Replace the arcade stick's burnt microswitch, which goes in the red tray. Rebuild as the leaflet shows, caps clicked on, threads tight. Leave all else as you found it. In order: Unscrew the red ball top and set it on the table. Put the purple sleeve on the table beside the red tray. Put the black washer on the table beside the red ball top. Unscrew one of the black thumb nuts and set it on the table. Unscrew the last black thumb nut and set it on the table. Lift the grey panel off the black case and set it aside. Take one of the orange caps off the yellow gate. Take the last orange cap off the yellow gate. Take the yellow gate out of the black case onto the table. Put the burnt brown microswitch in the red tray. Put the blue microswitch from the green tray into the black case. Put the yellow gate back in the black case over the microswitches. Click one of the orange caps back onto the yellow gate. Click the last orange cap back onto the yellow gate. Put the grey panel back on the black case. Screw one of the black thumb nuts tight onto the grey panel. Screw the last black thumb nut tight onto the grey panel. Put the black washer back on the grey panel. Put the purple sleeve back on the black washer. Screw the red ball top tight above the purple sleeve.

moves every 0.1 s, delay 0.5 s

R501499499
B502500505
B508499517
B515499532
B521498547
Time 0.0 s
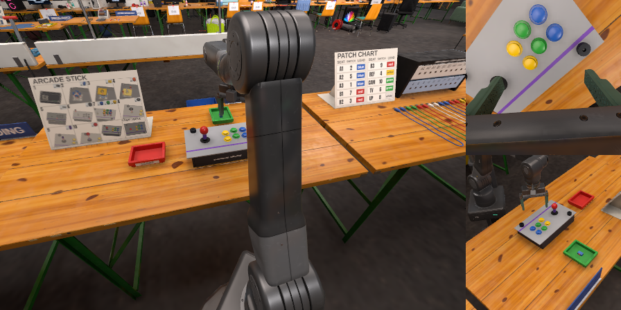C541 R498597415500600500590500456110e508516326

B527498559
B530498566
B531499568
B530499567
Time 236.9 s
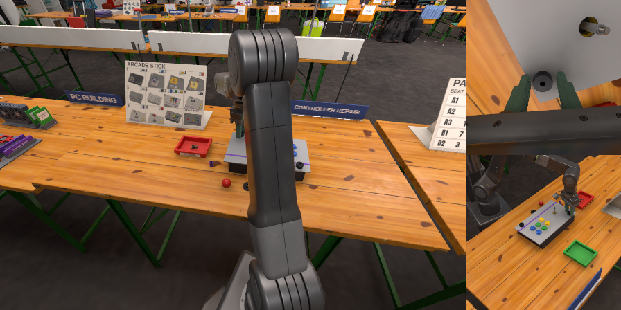C541 R504622423500600500455500411035e507524339

R501499499501447500500
R500499499500446500500
R500499498500446500500
R500500499500446500500
R501499499500446500500
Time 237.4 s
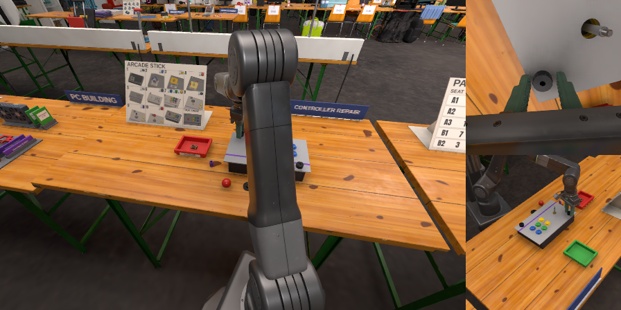C541 R504622423500600500477500403035e507524339

R501499499500446500500
R500499498500446500500
R500499498500445500500
R500499499500445500500
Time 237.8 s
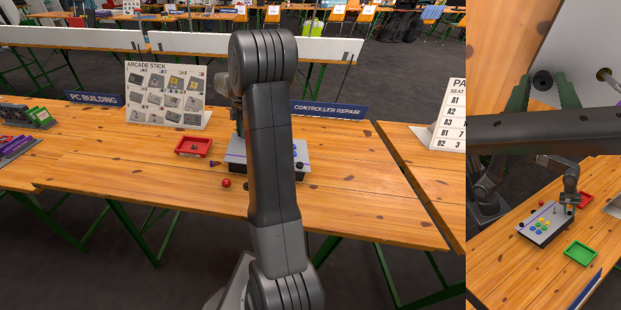C541 R504622423500600500555500417035e507524339

R501499499500446500500
R501499499500446500500
R500499499500446500500
R500499499500446500500
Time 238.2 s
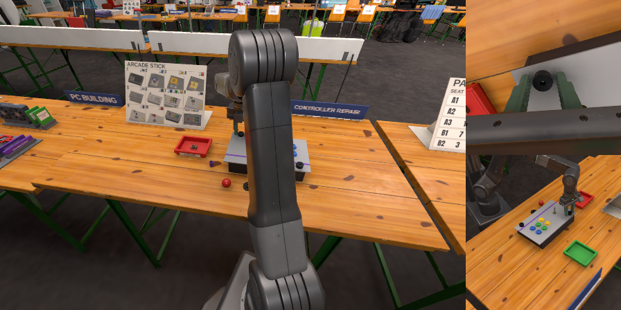C541 R504622423500600500599500484035e507524339

R500499499500446500500
R501499498501446500500
R501499498501446500500
R501499499500446500500
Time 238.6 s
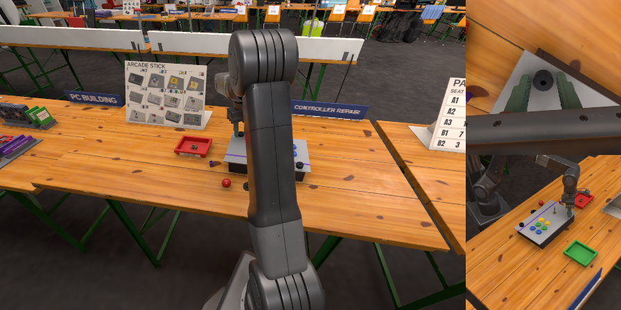C541 R504622423500600500578500562035e507524339

R500499499500446500500
R500499499500446500500
R500499498501446500500
R501499499501446500500
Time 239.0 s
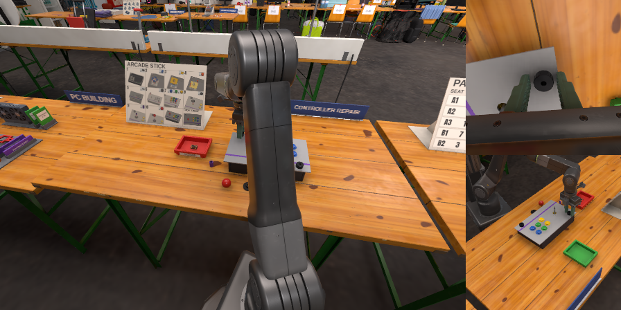C541 R504622423500600500508500600035e508524339

R501499499500449500480
R500499499500467500500
R500499499500486500500
hold
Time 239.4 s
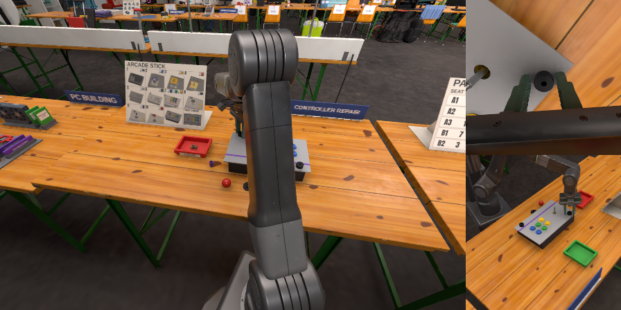C541 R504622423500600500432500574035e507524339

hold
hold
hold
R501499498500523500500
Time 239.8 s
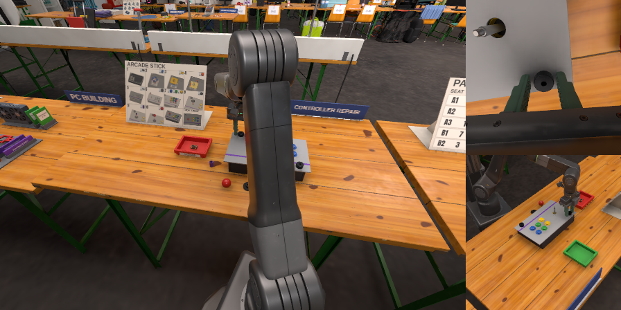C541 R504622423500600500402500522027e507524339

R501499498500546500500
R501499499500554500500
R501499499500554500500
R501499499500554500500
R501499499500554500490
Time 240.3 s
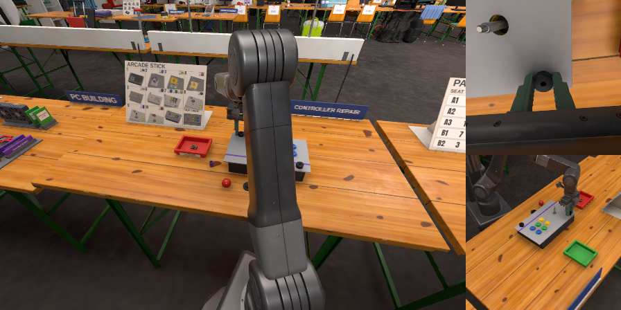C541 R504622423500600500406500534024e508524339

R501499498500554500500
R501499498500554500500
R502499498500554500500
R502499498500554500500
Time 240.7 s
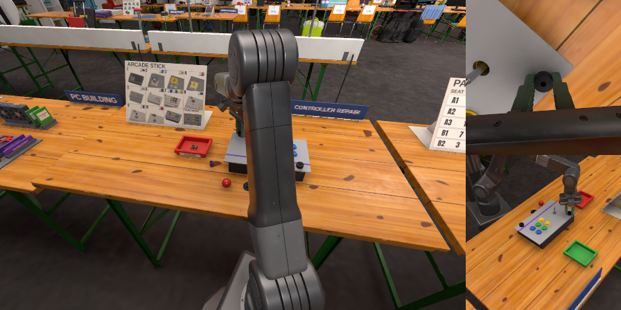C541 R504622423500600500460500592023e508524339

R501499498500555500500
R501499497500555500500
R501499497500554500500
R501499497500554500500
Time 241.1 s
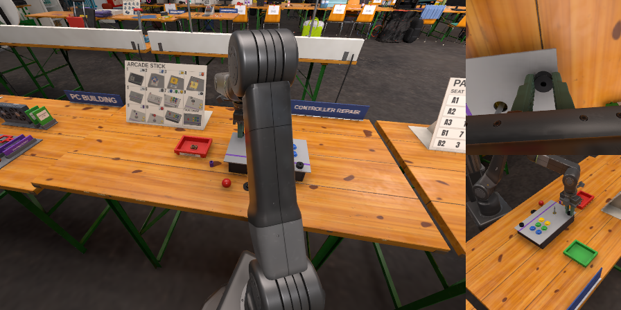C541 R504622423500600500540500592023e508524339

R501499497500554500500
R501499497500554500500
R501499497500554501500
R500499497500554501500
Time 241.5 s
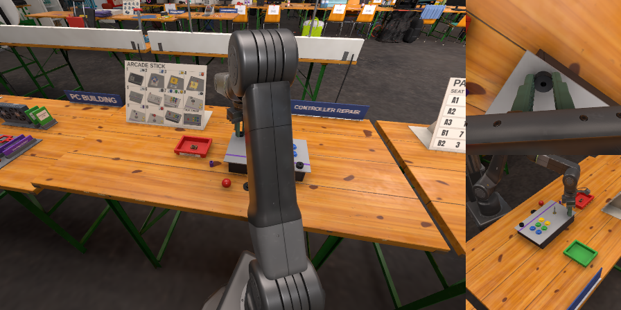C541 R504622423500600501595500532023e507524339

R500499497500554501500
R500499497500554501500
R500499497500554501500
R500499498500554501500
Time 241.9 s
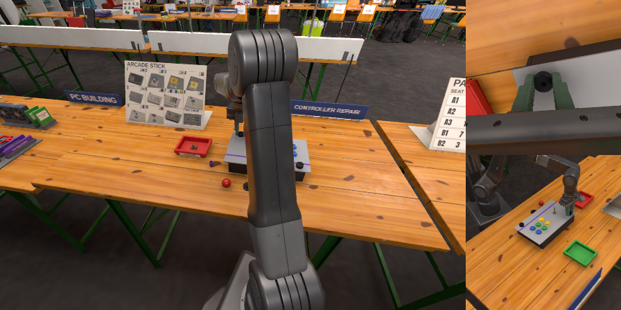C541 R504623423500600501588500453023e507524339

R500499498500555501500
R500499498500551501515
R500499498500533501512
R500499498500514501500
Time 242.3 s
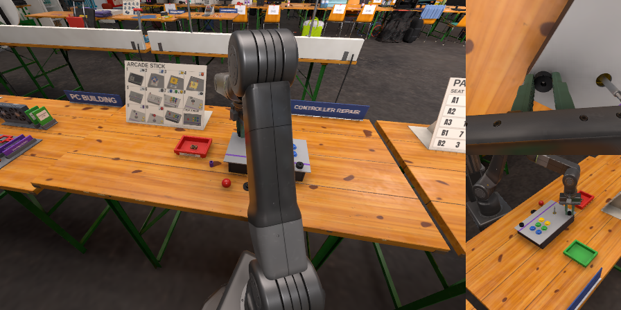C541 R504623423500600500525500403023e507524339

hold
hold
hold
hold
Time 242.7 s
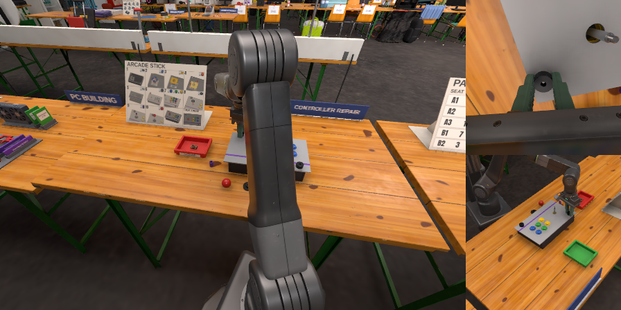C541 R504623423500600500458500409023e507524339

R500499499
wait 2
R500499499500477500500
R501499499500454500500
R501499499501447500500
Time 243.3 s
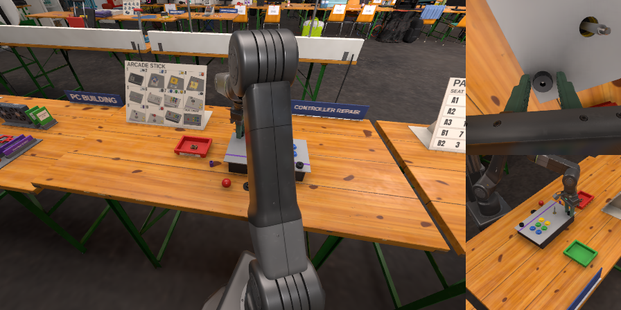C541 R504623423500600500455500411035e508524339

R500499499501446500500
R500499498500446500500
R500499499500446500500
R501499499500446500500
R501499498500446500500
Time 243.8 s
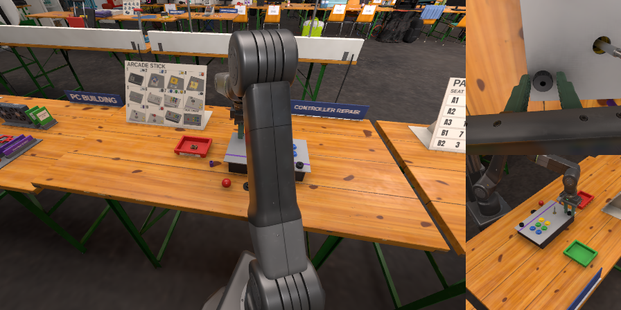C541 R504623423500600500507500400035e508524339

R501499498500446500500
R500499499501446500500
R500499499501446500500
R500499499500446499500
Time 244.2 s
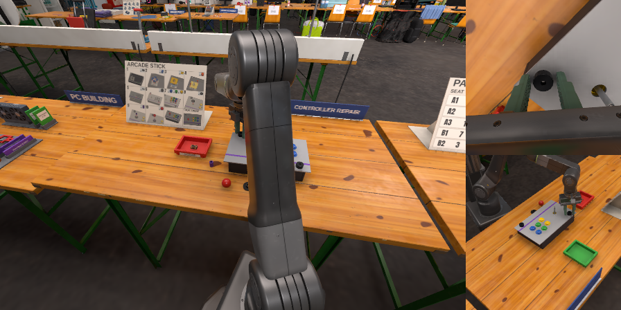C541 R504623423500600500578500438035e508524339

R501499499500446499500
R500499499500446500500
R501499498500446500500
R501499499500446500500
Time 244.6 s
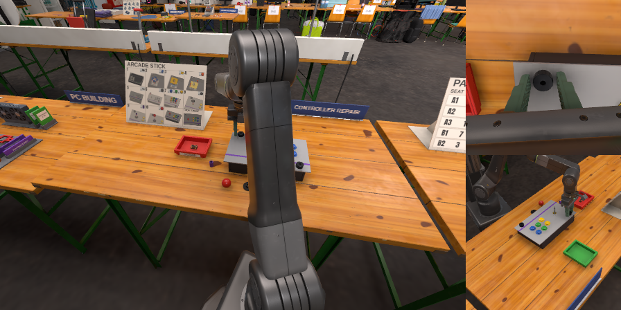C541 R504623423500600500599500515035e508524339

R500499499500446500500
R500499499500446500500
R500499498500445500500
R501499498500445500500
